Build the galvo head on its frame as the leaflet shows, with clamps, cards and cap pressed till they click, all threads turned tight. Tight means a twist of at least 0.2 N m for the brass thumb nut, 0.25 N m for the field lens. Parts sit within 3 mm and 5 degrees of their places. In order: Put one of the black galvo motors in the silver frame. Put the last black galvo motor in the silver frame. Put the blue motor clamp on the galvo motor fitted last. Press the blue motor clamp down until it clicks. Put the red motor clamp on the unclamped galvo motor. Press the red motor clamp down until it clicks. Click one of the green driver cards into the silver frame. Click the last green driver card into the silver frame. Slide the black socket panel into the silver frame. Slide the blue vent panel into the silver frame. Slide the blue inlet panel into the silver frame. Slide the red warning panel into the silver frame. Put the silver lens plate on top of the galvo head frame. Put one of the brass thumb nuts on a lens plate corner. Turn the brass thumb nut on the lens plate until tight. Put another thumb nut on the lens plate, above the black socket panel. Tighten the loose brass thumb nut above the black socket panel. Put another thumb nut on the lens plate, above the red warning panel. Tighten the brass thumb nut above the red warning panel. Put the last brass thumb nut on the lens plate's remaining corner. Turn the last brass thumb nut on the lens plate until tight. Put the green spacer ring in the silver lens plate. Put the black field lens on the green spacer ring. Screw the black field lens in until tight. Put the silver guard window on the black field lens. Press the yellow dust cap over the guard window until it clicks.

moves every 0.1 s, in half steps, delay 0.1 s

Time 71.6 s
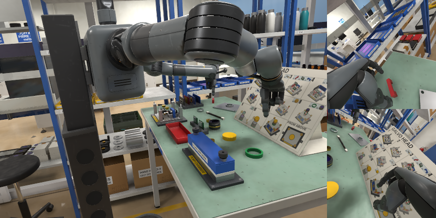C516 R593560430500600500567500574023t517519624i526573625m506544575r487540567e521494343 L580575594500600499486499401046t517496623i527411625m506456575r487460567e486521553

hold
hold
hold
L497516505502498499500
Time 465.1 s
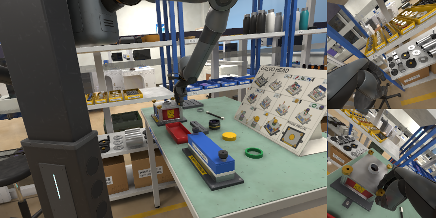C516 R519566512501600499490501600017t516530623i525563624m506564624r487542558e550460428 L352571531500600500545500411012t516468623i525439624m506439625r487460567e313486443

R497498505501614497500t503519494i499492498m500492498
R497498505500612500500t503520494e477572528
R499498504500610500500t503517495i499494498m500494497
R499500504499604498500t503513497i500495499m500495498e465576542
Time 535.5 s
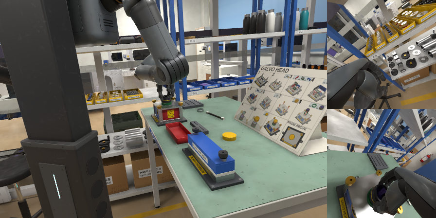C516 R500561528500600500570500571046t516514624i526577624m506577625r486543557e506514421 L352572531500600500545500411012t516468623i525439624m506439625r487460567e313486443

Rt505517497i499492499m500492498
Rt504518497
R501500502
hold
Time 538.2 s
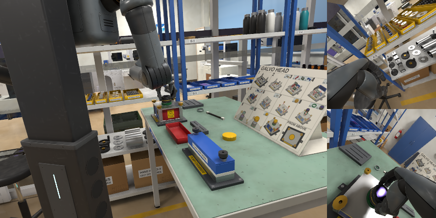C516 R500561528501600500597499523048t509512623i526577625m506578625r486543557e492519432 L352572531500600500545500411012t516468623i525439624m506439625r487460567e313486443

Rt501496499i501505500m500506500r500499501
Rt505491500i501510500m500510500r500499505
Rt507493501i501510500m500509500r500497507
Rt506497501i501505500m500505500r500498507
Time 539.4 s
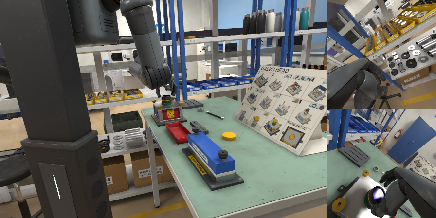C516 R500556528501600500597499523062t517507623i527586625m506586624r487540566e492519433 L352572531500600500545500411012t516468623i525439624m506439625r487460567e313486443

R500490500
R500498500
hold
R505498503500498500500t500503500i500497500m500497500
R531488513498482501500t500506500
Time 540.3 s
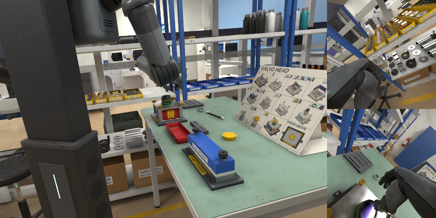C516 R511550533500600499590500545041t517521623i526579625m506579624r487540566e502516432 L352572531500600500545500411012t516468623i525439624m506439625r487460567e313487443

R589526537500446500500
R582546535500450500500m500501500
R575562533501454502500
R575576531503456501500
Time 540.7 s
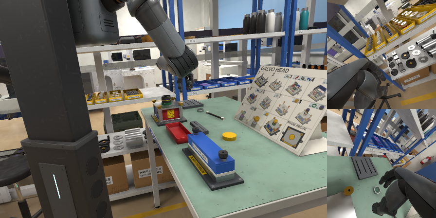C516 R530555541500600499565501576054t517511623i527582625m506582624r487540567e517509431 L352572531500600500545500411012t516468623i525439624m506439625r487460567e313486443

R572580528503458501500
R567582525501460502500
R560578523500464500500
R538548513502478499500
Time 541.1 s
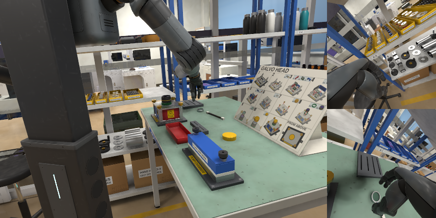C516 R545571547500600499538501592055t517511623i527582625m506583624r487540567e524503438 L352572531500600500545500411012t516468623i525439624m506439625r487460567e313486443

R514518504
hold
hold
R499502498
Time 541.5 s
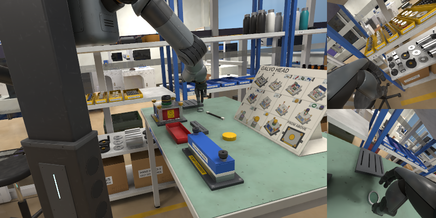C516 R550577549500600499529501596055t517511623i527582625m506583624r487540567e525501442 L352572531500600500545500411012t516468623i525439624m506439625r487460567e313486443

hold
R501510502
R503522501
R503534501502500499500
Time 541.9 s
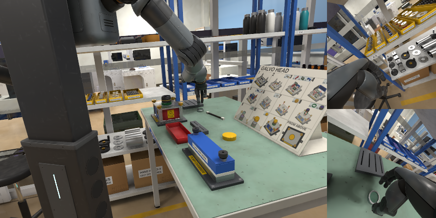C516 R550578549500600499529501596055t517511623i527582625m506583624r487540567e525502443 L352572531500600500545500411012t516468623i525439624m506439625r487460567e313486443

R503540501
R501538502
R501526502
R500516500
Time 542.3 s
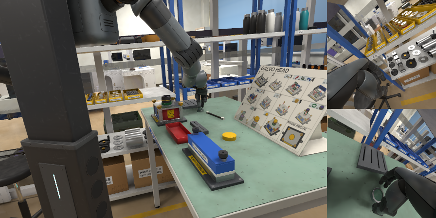C516 R551585550500600500529500596055t517511623i527582625m506583624r487540567e522503446 L352572531500600500545500411012t516468623i525439624m506439625r487460567e313486443

hold
hold
hold
hold
Rt500503500i500497500m500497500
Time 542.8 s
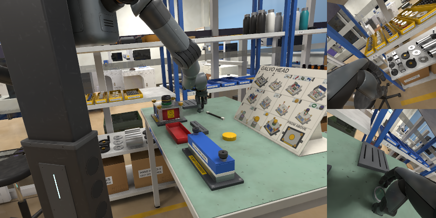C516 R551588550500600500529500596055t517511623i527582625m506583624r487540567e521504447 L352572531500600500545500411012t516468623i525439624m506439625r487460567e313486443

Rt500506500i500495500m500495500
hold
Rt500505500i500495500m500495500
Rt500504500i500495500m500495500
Ri500495500m500495500
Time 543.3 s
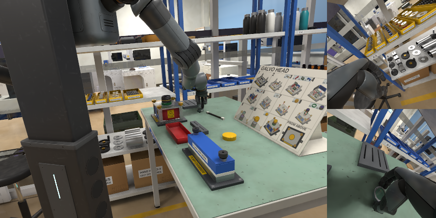C516 R551588550500600500529500596045t517516623i526578625m506578624r487540567e521504447 L352572531500600500545500411012t516468623i525439624m506439625r487460567e313486443

Rt500504500i500495500m500495500
Rt500504500i500495500m500495500
Rt500499500i500499500m500495500
Rt500505499i500498499m500499499
Rt501514497i500494498m500496498r500500497
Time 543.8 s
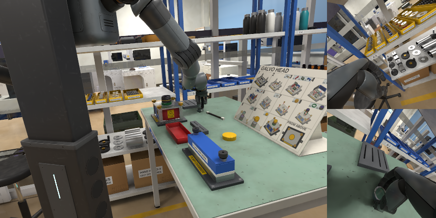C516 R551588550500600500529500596037t517518624i526572625m506571625r487540567e521504447 L352572531500600500545500411012t516468623i525439624m506439625r487460567e313486443

Rt502521495i499491498m500493497
Rt502519496r500500497
Rt502519496i499490498m500491497r500500497
Ri499489498r500500497
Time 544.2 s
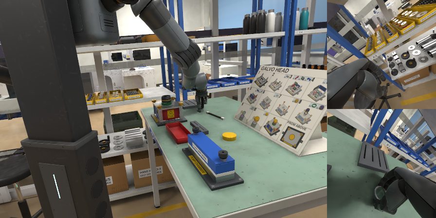C516 R551588550500600500529500596034t517521623i526572624m506571624r487540564e521504447 L352572531500600500545500411012t516468623i525439624m506439625r487460567e313486443

Rr500500497
Rr500500497
R500496500
R500482500r500501497
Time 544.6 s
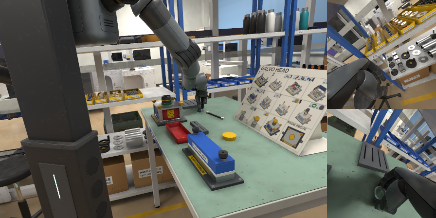C516 R551588550500600500529500596034t517521623i526572625m506571624r487540560e521504447 L352572531500600500545500411012t516468623i525439624m506439625r487460567e313486443

R499464498
R497436497500502500500
R489414493500504500500m500491498r500501499
R471410486500510500500e521490452
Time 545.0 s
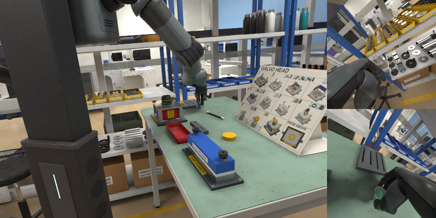C516 R551580549500600500530500595034t517521623i526571625m506571624r487541557e524503443 L352572531500600500545500411012t516468623i525439624m506439625r487460567e313486443

R449418478500514500500t502521495i499488497m500490497r500501499
R430430471500520500500
R420436466498524501500
R415442463498526501500
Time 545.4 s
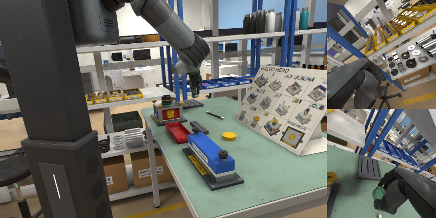C516 R541563545501600501539499592034t517521623i526571624m506571624r486542556e525503432 L352572531500600500545500411012t516468623i525439624m506439625r487460567e313486443

R413446462498526501500
R408456459498526501500
R406462460498526501500
R403468459498528501500e455526489
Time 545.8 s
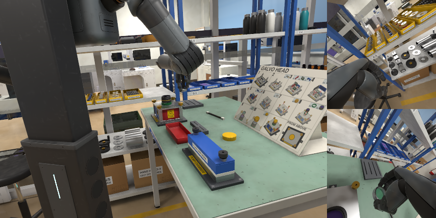C516 R522551537500600500556500583034t517521623i526571624m506571624r486542556e518508425 L352572531500600500545500411012t516468623i525439624m506439625r487460567e313486443

R405478458498528501500e454526493
R423504467498522501500
R445524479498514501500
R471524488498508501500
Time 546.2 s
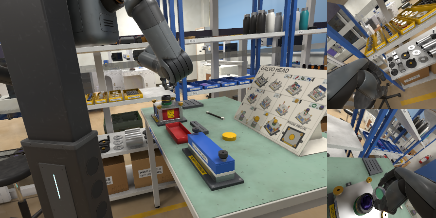C516 R504547528500600500571500571034t517521623i526571624m506571624r486542556e509513423 L352572531500600500545500411012t516468623i525439624m506439625r487460567e313487443

hold
hold
hold
R497510503503500501500
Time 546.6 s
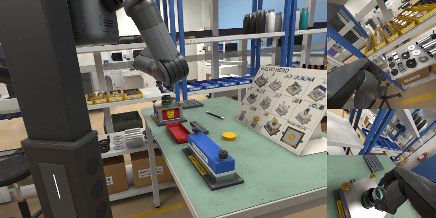C516 R500550527500600499573500568034t517521623i526571624m506571624r486542556e506514423 L352572531500600500545500411012t516468623i525439624m506439625r487460567e313487443

R495520504
R497522503
R500518500502498499500
R502512499
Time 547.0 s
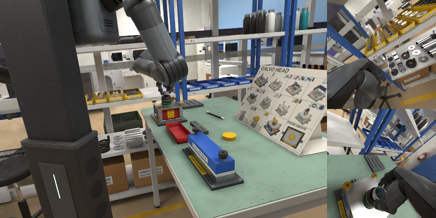C516 R500553527500600500573500568034t517521623i526571624m506571624r486542556e505515423 L352572531500600500545500411012t516468623i525439624m506439625r487460567e313487443

R502508499500500500500
R501504502
R499502503
R496502501
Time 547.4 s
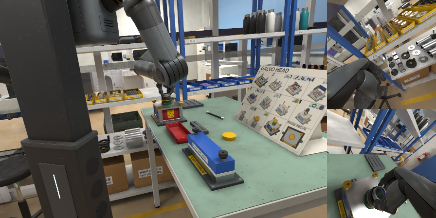C516 R500555527500600501573500569034t517521623i526571624m506571624r486542556e505515422 L352572531500600500545500411012t516468623i525439624m506439625r487460567e313487443

hold
R497500499
hold
R499500498
R501500496
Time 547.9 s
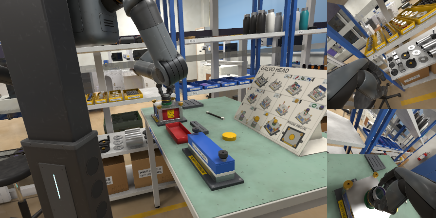C516 R500556527500600501573500568034t516521623i526571624m506571624r486542556e505515422 L352572531500600500545500411012t516468623i525439624m506439625r487460567e313487443

R501500497
R502500499
R501502502
hold
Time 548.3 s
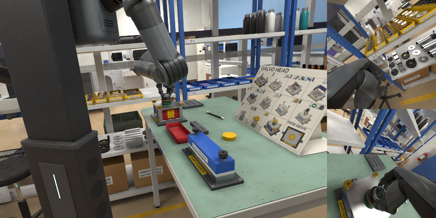C516 R500556527500600501573500569034t516521623i526571624m506571624r486542556e505515422 L352572531500600500545500411012t516468623i525439624m506439625r487460567e313487443

Rt503519496i499490498m500492498
R498504501t503516497i499492498m500493498
Rt502516497
R498506501t502519496i499490498m500492498
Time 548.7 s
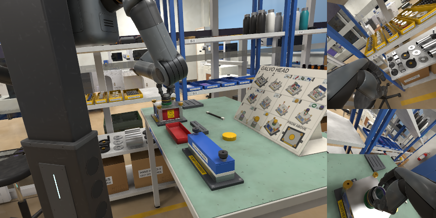C516 R500556527500600501573499568034t517520623i526571624m506570624r486542556e505515422 L352572531500600500545500411012t516468623i525439624m506439625r487460567e313487443

Rt502521496i499489498
Rt502522495m500491498
hold
hold
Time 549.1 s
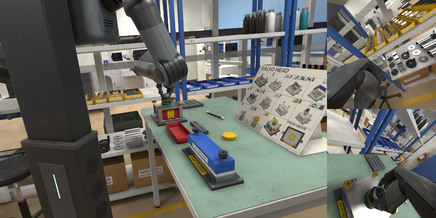C516 R500556527500600501573499568034t517520623i526571625m506570624r486542556e505515422 L352572531500600500545500411012t516468623i525439624m506439625r487460567e313487443

Rt501511498i500494499m500495499
Rt500499500i500499500m500499500
Ri500501500m500501500
Rt500499500i500502500m500502500
Rt500499500i500503500m500503500
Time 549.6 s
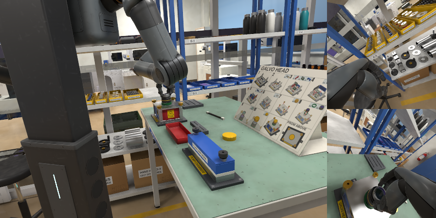C516 R500556527500600501573499568037t517518624i526572625m506570623r486542556e505515422 L352572531500600500545500411012t516468623i525439624m506439625r487460567e313487443

Rt500498500i500503500m500504501
Rt500495500i501506500m500509502r500499504
Rt500497500m500510502r500498506
Ri500503500m500511502r500498508
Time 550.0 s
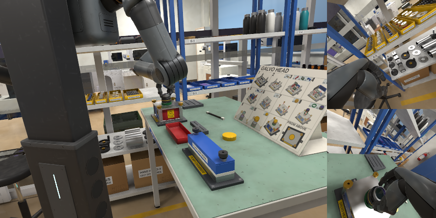C516 R500556527500600501573499568041t517516624i526576625m506572623r487542557e505515422 L352572531500600500545500411012t516468623i525439624m506439625r487460567e313487443

Rm500511502
Rm500507502r500500504
Rm500499500
Rm500496500r500500502
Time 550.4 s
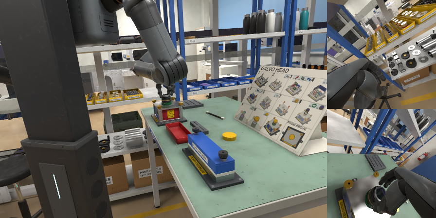C516 R499557527500600501573500569051t517514624i526579625m506584625r487540565e505515422 L352572531500600500545500411012t516468623i525439624m506439625r487460567e313487443

Rm500496499
hold
hold
R502490499
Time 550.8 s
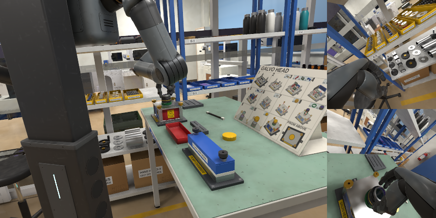C516 R499556527500600501573500569048t517514624i526579625m506580624r487540567e505515422 L352572531500600500545500411012t516468623i525439624m506439625r487460567e313487443

R502480499
R500466500
R500458500
R498470501e508496506
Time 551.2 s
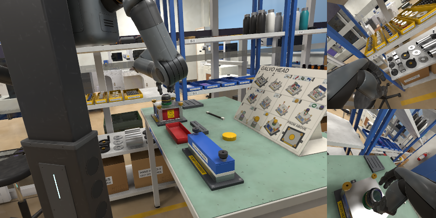C516 R500551527500600501573500569048t517514624i526579625m506579624r487540567e505515422 L352572531500600500545500411012t516468623i525439624m506439625r487460567e313487443

hold
hold
R502500499
R501500497t500497500i500503500m500503500
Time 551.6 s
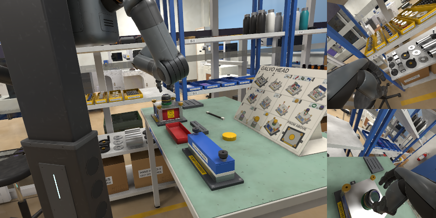C516 R500549527500600501573500569048t517514624i526579625m506579624r487540567e506514423 L352572531500600500545500411012t516468623i525439624m506439625r487460567e313486443

R507502489500504500500t500492500i501509500m500508500
R516506478500510500500t500490500i501510500m500510500
R533514458500520500500
R548522437500530500500
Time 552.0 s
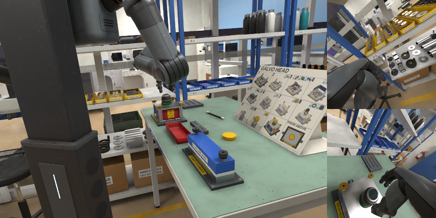C516 R502550524500600501576500565065t517506624i527588625m506588624r487540567e506514421 L352572531500600500545500411012t516468623i525439624m506439625r487460567e313486443

R558526423500534500500
R563528418499538498500
R566528415499540498500e489484436
R564528415500540500500e488482441
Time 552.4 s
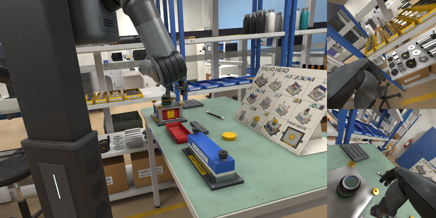C516 R515555508500600501591500542069t517504624i527589625m506590624r487540567e503512408 L352572531500600500545500411012t516468623i525439624m506439625r487460567e313486443

R564530415497538499500e483484447
R564530415497538499500e481484452
R564528415500540500500e480484456
R564528415500540500500
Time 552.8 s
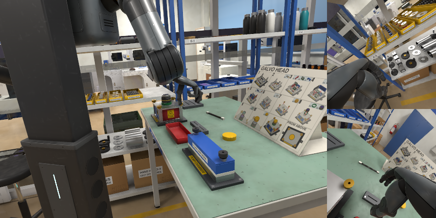C516 R529561489500600501599500515069t517504624i527589625m506590624r487540567e500508396 L352572531500600500545500411012t516468623i525439624m506439625r487460567e313486443

R564528415497538499500
R564528415497538499500
R564528417499538498500e483490478
R563530418499540498500e488492483
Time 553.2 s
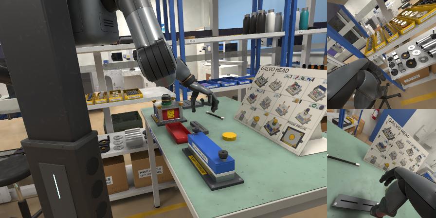C516 R543568471500600500599500486069t517504624i527589625m506590624r487540567e495506388 L352572531500600500545500411012t516468623i525439624m506439625r487460567e313486443

R564528415500540500500
R564528417500538500500
R563532418497536499500
R553532429497532499500
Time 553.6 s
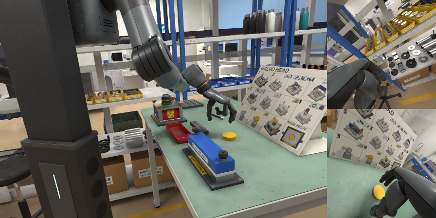C516 R557574453500600501591500458069t517504624i527589625m506590624r487540567e492504385 L352572531500600500545500411012t516468623i525439624m506439625r487460567e313487443

R533520458500520500500
R510506486500508500500
Re506498498
hold
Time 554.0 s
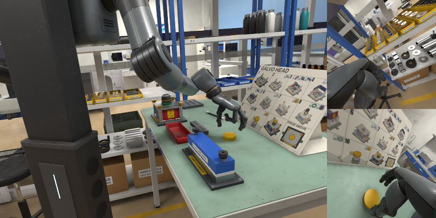C516 R563578445499600500585501447069t517504624i527589625m506590624r487540567e491505386 L352572531500600500545500411012t516468623i525439624m506439625r487460567e313486443

hold
R501516504
R502534506
R500544506
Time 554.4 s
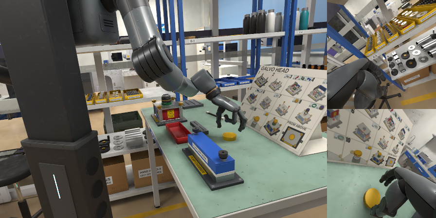C516 R562580446500600500585500447069t517504624i527589625m506590624r487540567e492505386 L352572531500600500545500411012t516468623i525439624m506439625r487460567e313487443

R500542506
R499534503
R498522501
R500510500501500497500
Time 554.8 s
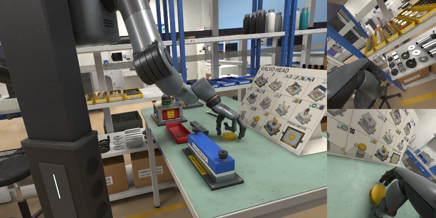C516 R562588447500600500585500447069t517504624i527589625m506590624r487540567e492508390 L352572531500600500545500411012t516468623i525439624m506439625r487460567e313487443

hold
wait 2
Rt500506500i500496500m500495500
hold
Ri500496500m500495500
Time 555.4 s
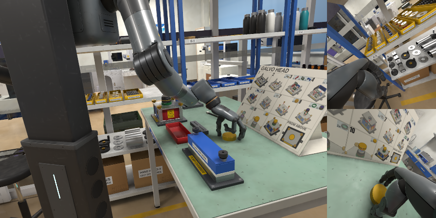C516 R563589447501600500585500447067t517505624i527589625m506589624r487540567e492508390 L352572531500600500545500411012t516468623i525439624m506439625r487460567e313487443

Rt500505500i500496500m500495500
Rt500504500i500495500m500495500
Rt500504500m500495500
Rt500504500i500495500m500495500
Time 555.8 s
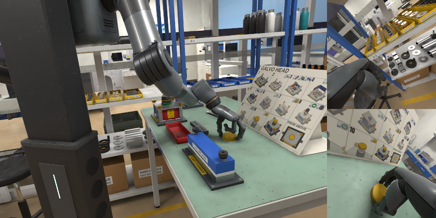C516 R562589447501600500585500447054t517512624i527583625m506582624r487540567e492508390 L352572531500600500545500411012t516468623i525439624m506439625r487460567e313487443

Rt499499500i500495500m500501500
Ri500495500m500501500
Rt500508499m500496499
Rt502528495i499489498m500486497r500500497
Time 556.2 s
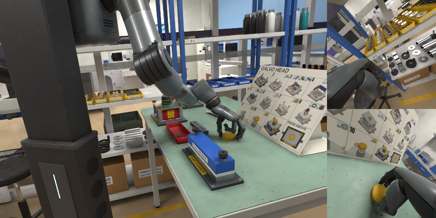C516 R563589447501600500585500447052t517511624i526578625m506581625r487540567e492508390 L352572531500600500545500411012t516468623i525439624m506439625r487460567e313487443

Rt505544487i499481496m500479494
Rt505547484i498477494m500477493r500500497
Rt505547483i498475494m500475492r500500497
Rr500500497
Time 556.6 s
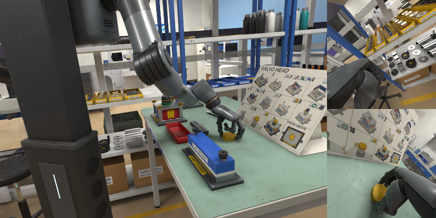C516 R563589447501600500585500447047t516515623i526578625m506579624r487540564e492508390 L352572531500600500545500411012t516468623i525439624m506439625r487460567e313487443

Rt506547483r500500497
Rt507547483r500500497
R500490500
R500474500r500501497
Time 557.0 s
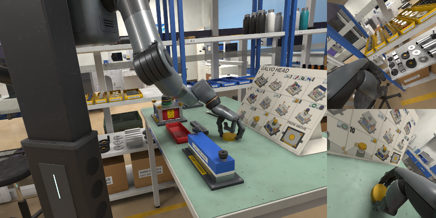C516 R562589447501600500585500447046t515515623i526577625m506579624r487540560e492508390 L352572531500600500545500411012t516468623i525439624m506439625r487460567e313487443

R497450503500498500500e503486482
R494424508498496501500e505482475
R484420522499490503500r500501499e502484479
R467434544501480502500e502490487
